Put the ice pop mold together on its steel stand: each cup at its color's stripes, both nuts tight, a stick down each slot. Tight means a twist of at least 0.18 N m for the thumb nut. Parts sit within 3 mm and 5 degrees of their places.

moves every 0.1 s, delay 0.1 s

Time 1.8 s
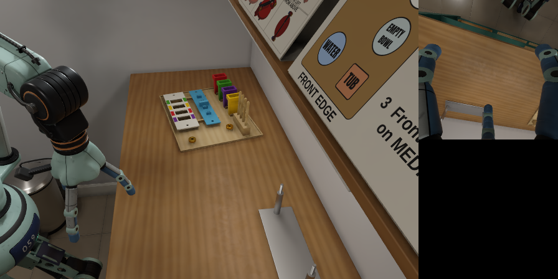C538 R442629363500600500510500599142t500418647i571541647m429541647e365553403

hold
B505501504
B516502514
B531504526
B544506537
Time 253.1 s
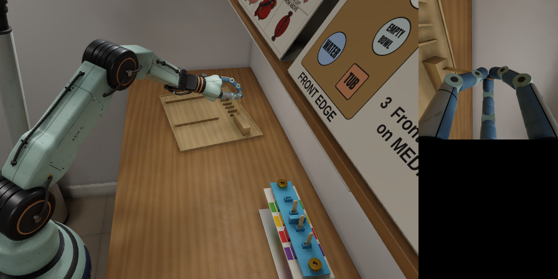C538 R530655519589537527545419462003t500490647i508504647m491505648e443587435

Rt500505498i495498497m507496496
Rt500509497i492496495m511493494
Rt500510495i489494492m514492492
hold
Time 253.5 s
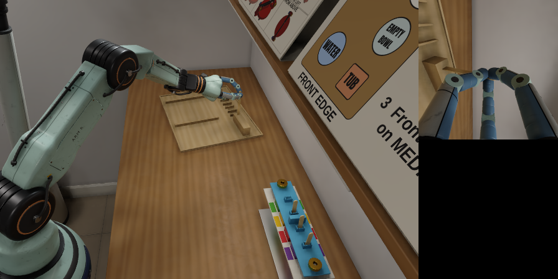C538 R530655519589537527545419462000t500493646i507503646m492505647e443587435

Ri489495493
Ri490495494
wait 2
R500488500
R500475499
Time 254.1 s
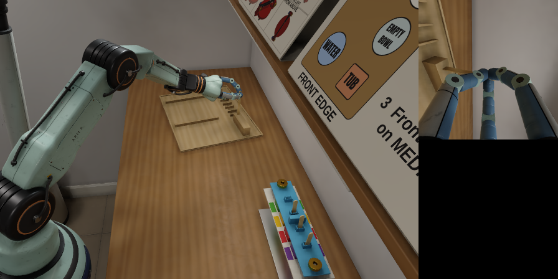C538 R530655519589537527545419462000t500493646i506503646m492505647e443586434

R500464496
R501460490500501500500
R504464477500502500500
R506471463500502500500
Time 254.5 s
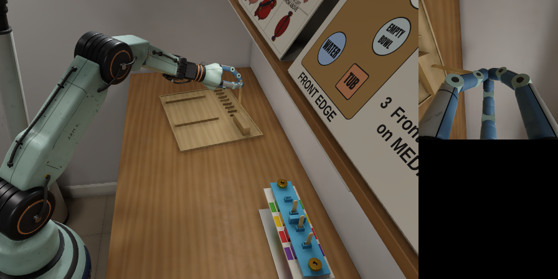C538 R530642517589537527545419462000t500493646i506503646m492505647e441580430

R506476451500503500500
R507479445500503500500
R508483443500503499500
R508486440500504499500
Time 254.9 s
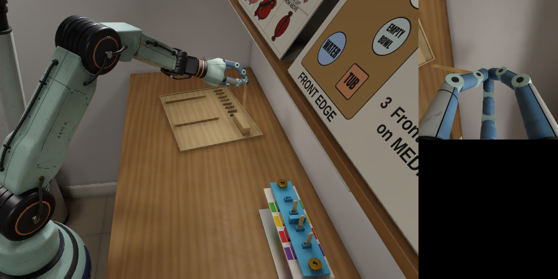C538 R533629494590536524543419460000t500493646i506503646m492505647e439563411

R508489439500505500500
R508491440500505500500
R508492440500504500500
R508492440500504500500m512492493
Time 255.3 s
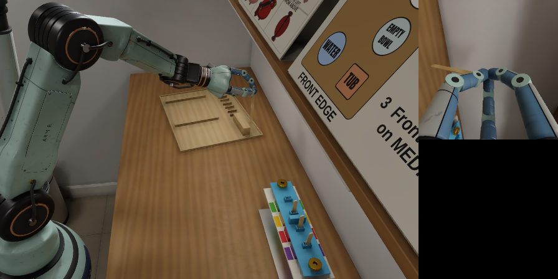C538 R536625467592535519540419457000t500493646i506503646m492505647e434555395

R508492439500505500500
R507492440500505500500
R508492441500504500500
R508492440499504500500
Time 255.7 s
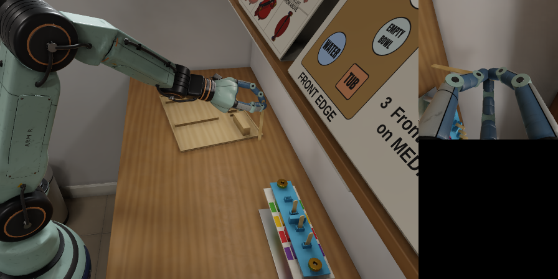C538 R539621440593535514537419454000t500493646i506503646m492505647e428549382

R508494440499504500500
R507497440500504500500
R507501440500504500500
R508504442500504500500
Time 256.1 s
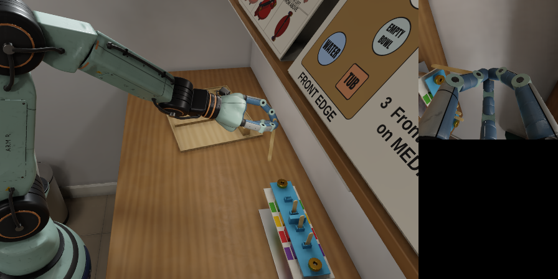C538 R542619414593535509535419453000t500493646i506503646m492505647e421546374

R510506451500503500500
R513508460500502500500
R516509476
R516509490
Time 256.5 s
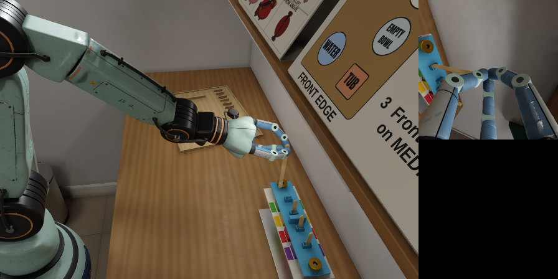C538 R546621395594534506533419452000t500493646i506503646m492505647e422546373

R510505497
hold
hold
hold
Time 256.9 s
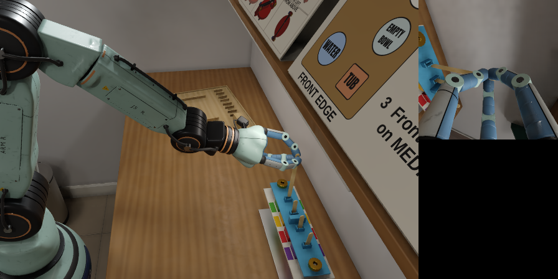C538 R551624392594535506533419452000t500493646i506503646m492505647e426547373

R501502501501501500500
R501503501501502500500
R501504501
R500507500
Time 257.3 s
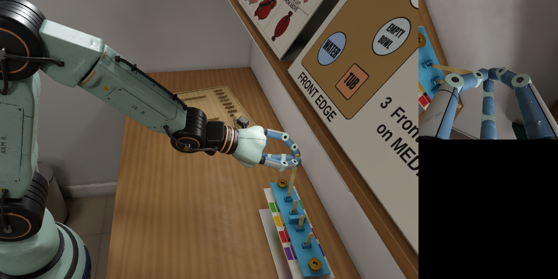C538 R551624392594534505532419450000t500493646i506503646m492505647e427548374

R500510500
R500513500
R500519500
R500524500
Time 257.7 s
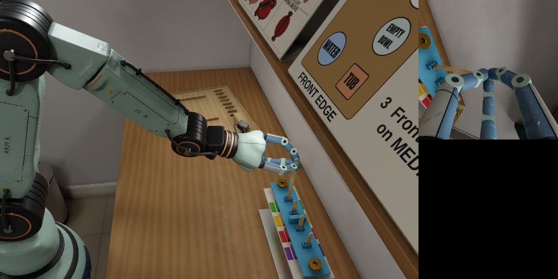C538 R551629392594534505532419450000t500493646i506503646m492505647e431549375

R500527500
R500528500
R499527500
R499524500
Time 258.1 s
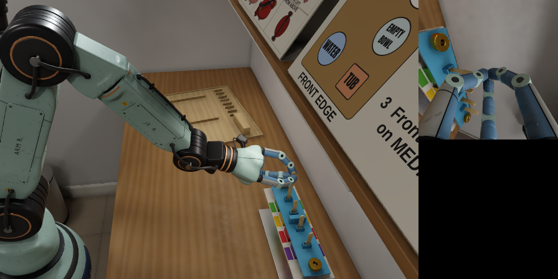C538 R551641392594534505532419450000t500493646i506503646m492505647e439553377

R500519500
R500514500
R500509500
R500506500
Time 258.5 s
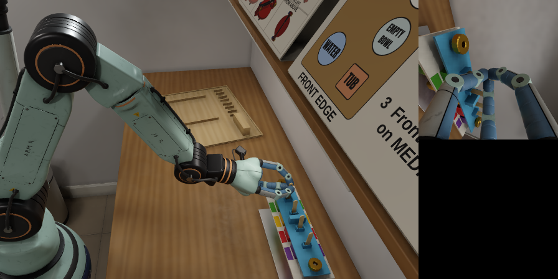C538 R551649392594534505532419450000t500493646i506503646m492505647e445556378

R500503500
hold
hold
Rt500506497i492496496m509494495
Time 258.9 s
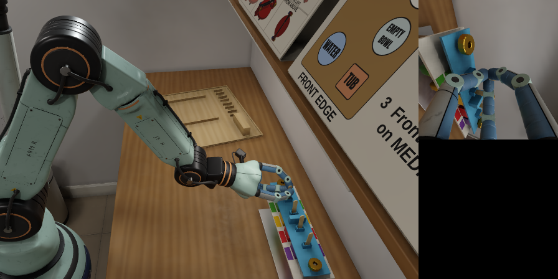C538 R551650392594534505532419450000t500493646i506503646m492505647e445556378

Rt500502499i497499499m503498499
Rt500499500i501501500m499500500
Rt500497500i503502500m497501500
Rt500495499i504503499m496502499
